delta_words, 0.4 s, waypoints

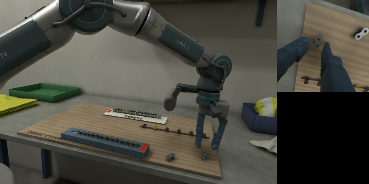R 216 284 550, -2 100 0, -95 -2 32, 30. Base. Camera 345, 1 22 98, 100 -5 0

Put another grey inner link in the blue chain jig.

R right 2 down 9 tipright 1
